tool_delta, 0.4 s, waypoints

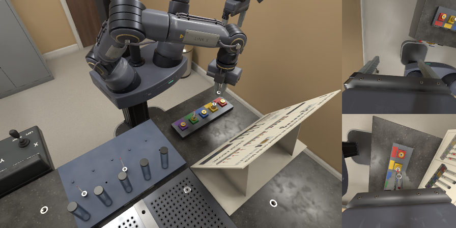R 186 539 566, 0 100 0, 82 0 -57, 15. L 264 425 848, 0 100 0, -74 0 -67, 110. Base. Camera 664, 0 77 64, 100 0 0

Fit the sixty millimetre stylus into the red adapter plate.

R542512523500500466486 L500500500 B500500500
